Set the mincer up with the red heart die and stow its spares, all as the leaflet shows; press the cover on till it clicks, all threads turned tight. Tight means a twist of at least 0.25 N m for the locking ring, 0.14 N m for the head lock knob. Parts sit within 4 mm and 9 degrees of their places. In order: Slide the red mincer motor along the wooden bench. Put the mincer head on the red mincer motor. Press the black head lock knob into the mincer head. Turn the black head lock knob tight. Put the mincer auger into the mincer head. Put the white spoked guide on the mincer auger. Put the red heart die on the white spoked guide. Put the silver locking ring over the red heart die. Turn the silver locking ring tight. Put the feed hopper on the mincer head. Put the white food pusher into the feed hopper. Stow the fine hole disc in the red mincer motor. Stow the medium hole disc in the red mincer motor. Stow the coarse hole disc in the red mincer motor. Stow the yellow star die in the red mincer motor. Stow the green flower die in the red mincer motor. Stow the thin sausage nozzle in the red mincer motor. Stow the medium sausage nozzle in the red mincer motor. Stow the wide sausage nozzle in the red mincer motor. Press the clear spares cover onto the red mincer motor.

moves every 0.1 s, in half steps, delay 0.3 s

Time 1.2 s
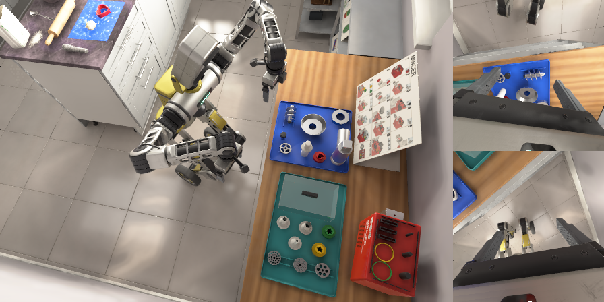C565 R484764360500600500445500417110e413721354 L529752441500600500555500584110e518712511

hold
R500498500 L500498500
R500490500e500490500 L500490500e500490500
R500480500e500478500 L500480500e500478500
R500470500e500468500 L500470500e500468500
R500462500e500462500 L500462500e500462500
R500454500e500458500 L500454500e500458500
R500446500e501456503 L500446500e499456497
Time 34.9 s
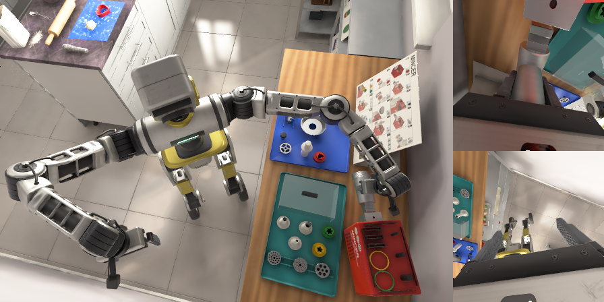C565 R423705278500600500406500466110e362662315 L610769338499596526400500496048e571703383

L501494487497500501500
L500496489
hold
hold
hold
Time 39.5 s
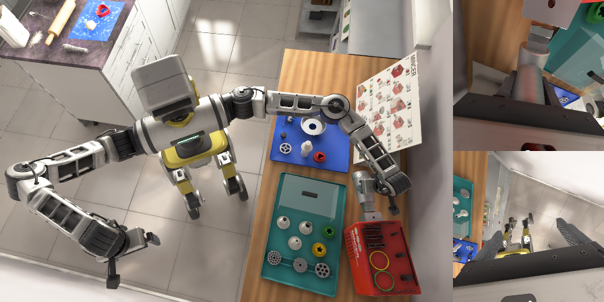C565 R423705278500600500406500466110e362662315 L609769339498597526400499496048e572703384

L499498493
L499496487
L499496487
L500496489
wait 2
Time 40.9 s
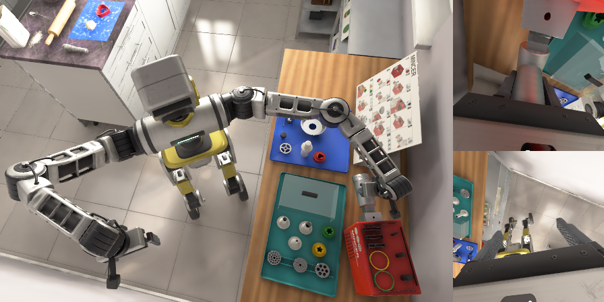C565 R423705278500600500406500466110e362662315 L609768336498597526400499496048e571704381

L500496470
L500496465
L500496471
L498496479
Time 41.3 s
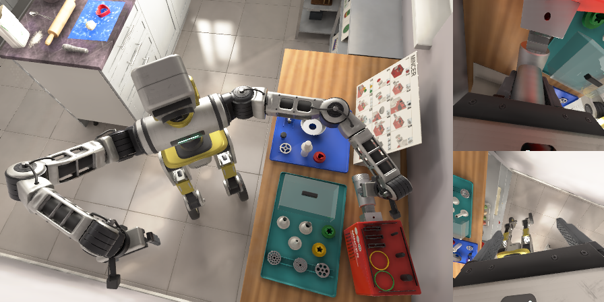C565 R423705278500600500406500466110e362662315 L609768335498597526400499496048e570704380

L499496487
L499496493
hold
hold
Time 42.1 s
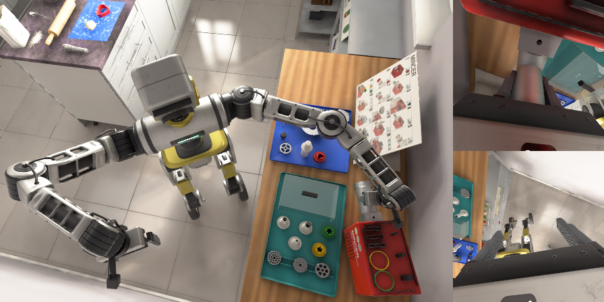C565 R423705278500600500406500466110e362662315 L610768328498596526400499496048e568705371

hold
hold
hold
hold
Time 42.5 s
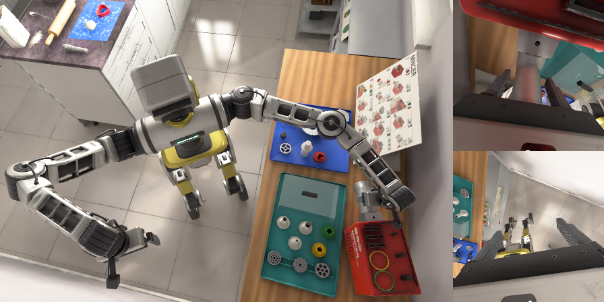C565 R422705278500600500406500466110e362662315 L609768328498596526400499496072e567705371

L502500501
L502502501
hold
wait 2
L500474500
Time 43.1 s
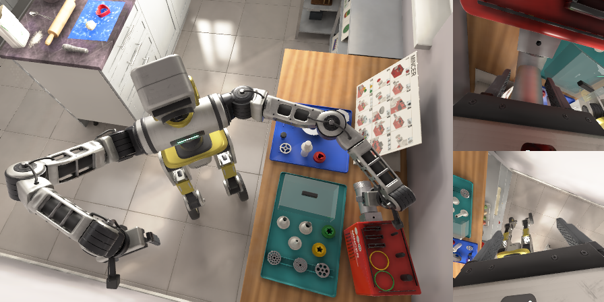C565 R422705278500600500406500466110e362662315 L610768328498596526400499496072e567705371

L500446500
L500422500
L497414501498498499500
L481418503496492498500
L463432505495486498500
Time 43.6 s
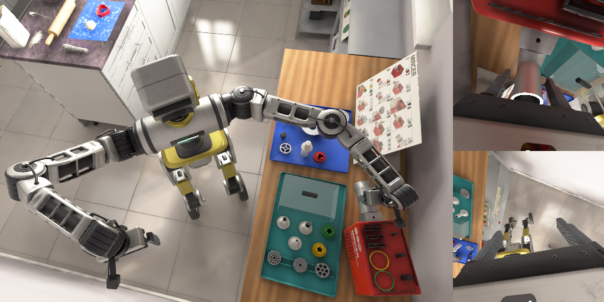C565 R422705278500600500406500466110e362662315 L610763328498596526400499496072e567703371

L439456508490478498500
L423482510486474496500
L416494511488476497500
L419498510490480498500
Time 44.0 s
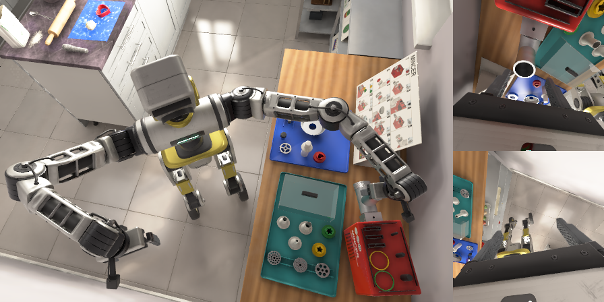C565 R422705278500600500406500466110e362662315 L607747328498597524400500492072e568695377

L436498506494486499500
L456498505497492501500
L477498503
hold
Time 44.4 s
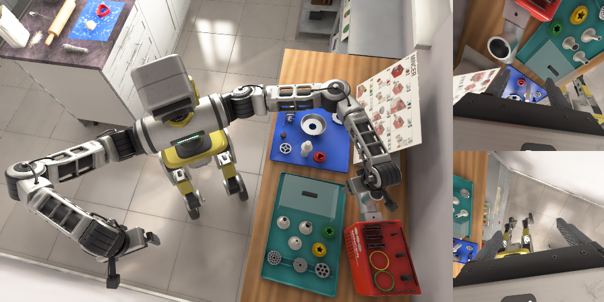C565 R422705278500600500406500466110e362662315 L589743331499599514403502474072e572695392

hold
hold
B497500500
B487500499
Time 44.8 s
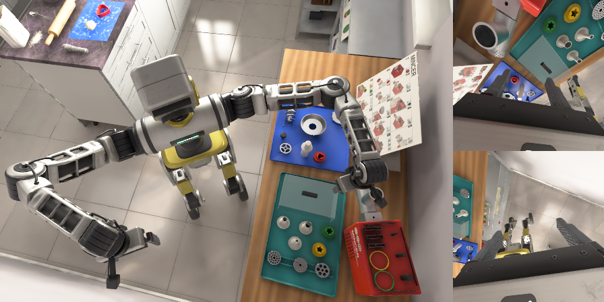C565 R422705278500600500406500466110e362662315 L583742331498599513404502471072e572696395

B474500499
B461500499
B450500498
B443500498
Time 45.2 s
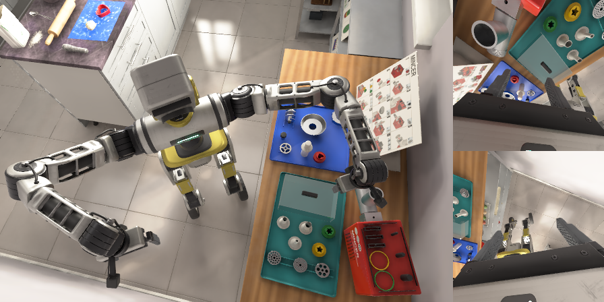C565 R422705279500600500406500466110e361662317 L582743332498599513404502471072e571696397

B439500498
B438500498
B441500497
B447500498
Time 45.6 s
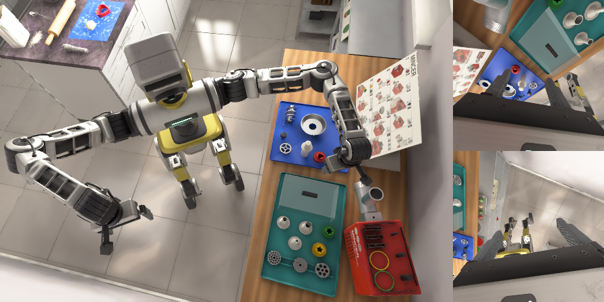C565 R415705296500600500406500467110e354662337 L576742348498599513404502471072e564696415

B456500498
B467500499
B479500499
hold
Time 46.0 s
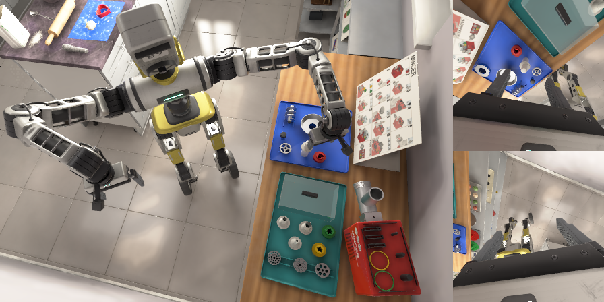C565 R405705324500600500405500467110e345662362 L566742375498599513404502472072e556696439

hold
hold
hold
hold
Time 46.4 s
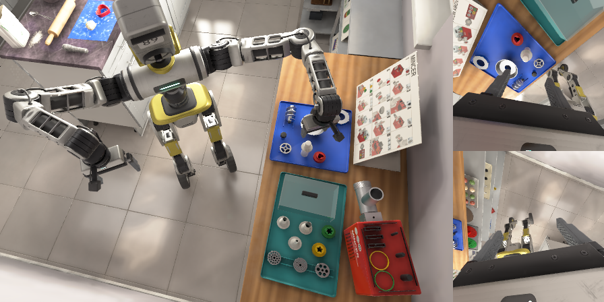C565 R401705334500600500405500468110e341662372 L562742385498599513404502472072e553696448

hold
hold
L486504518498494499495
L469512539495490498485
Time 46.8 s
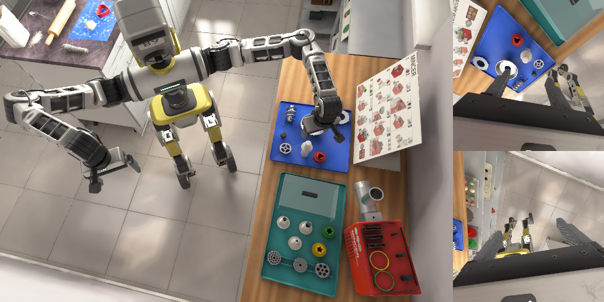C565 R401705333500600500405500468110e341662371 L562742384498599513404502472072e553696447

L458538554492486499500
L457566557492484499492
L457582557494484499500
L456586555495486498495
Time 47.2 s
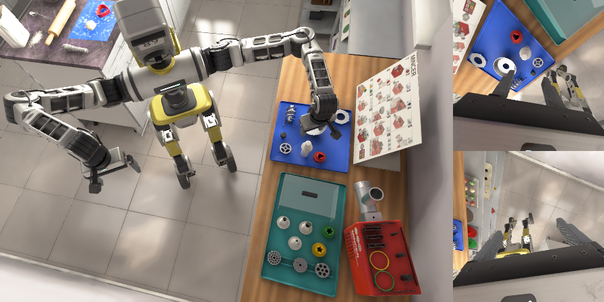C565 R401705333500600500405500468110e341662371 L559744388498599511405502469057e553698453

L457588553495486498500
L460590550494486499500
L466590546494488499500
L469588539496490500500
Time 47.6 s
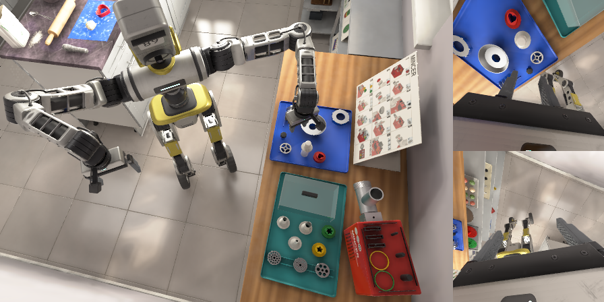C565 R401705333500600500405500468110e341662371 L551757398499600506409501459044e553708469

L480572526496492500500
L489550515
L495526506
L499510502500500500500
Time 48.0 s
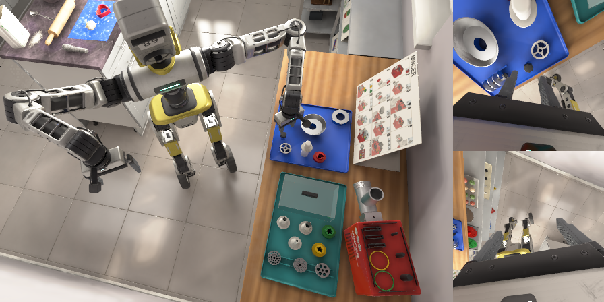C565 R401705333500600500405500468110e341662371 L542779410500600501414501449044e549714480

L500502500
hold
hold
hold
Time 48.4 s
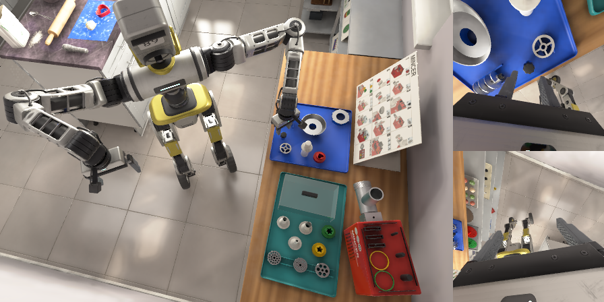C565 R401705333500600500405500468110e341662371 L540787412500600500415500448044e549714481

hold
hold
hold
L501500498
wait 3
L501518498500498500500
L503534497500494500500
L503538499
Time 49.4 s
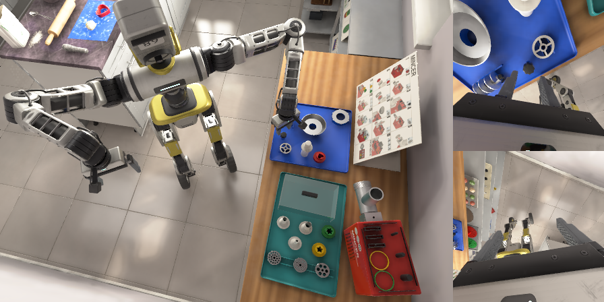C565 R401705333500600500405500468110e341662371 L540787412500600500415500448044e549714481

L500534500
L500526500
L500518500
hold
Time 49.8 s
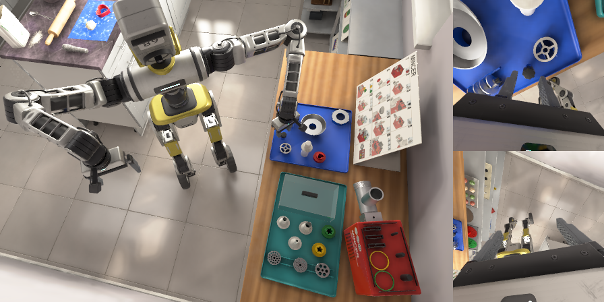C565 R401705333500600500405500468110e341662371 L541792411500600500416500445044e550713479

L500502500
hold
L500500500500500500460
L500500500500500500460
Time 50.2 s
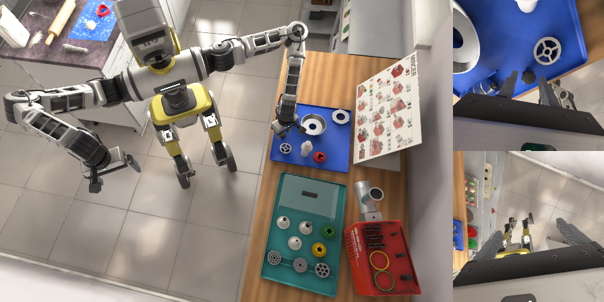C565 R401705333500600500405500468110e341662371 L541797411500600500416500445044e550713477

L500500500500500500471
hold
hold
hold
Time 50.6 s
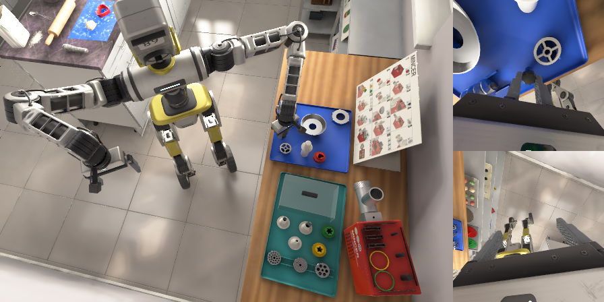C565 R401705333500600500405500468110e341662371 L541797411500600500416500445026e550713477

L500474500
L501448498500498500500
L504436491504490502500
L513434482505480502500
L519440471506470501500
L523446464507466499500
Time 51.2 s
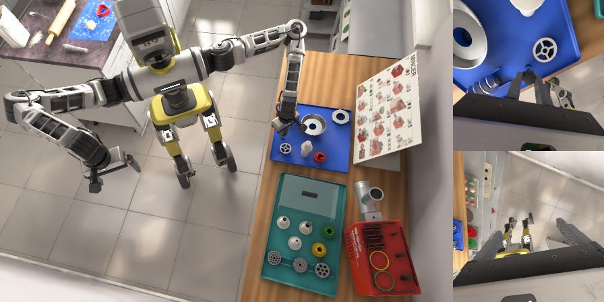C565 R401705333500600500405500468110e341662371 L541789411500600500417500444026e550713479

L528446456507466494500
L535444450508468488500
L544440441506480483500
L550436432503496479500
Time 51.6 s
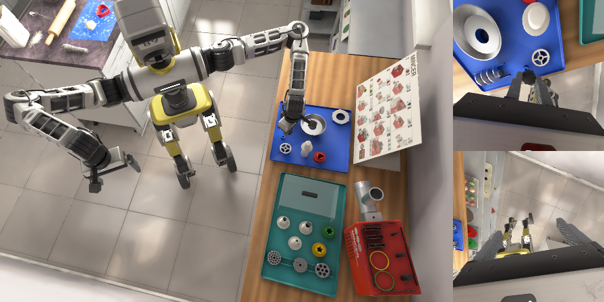C565 R401705333500600500405500468110e341662371 L545776404499600505431503427026e551712474

L546438431497514488500
L541442433494526499500
L535448441493530510500
L527456449493528515500e497478462
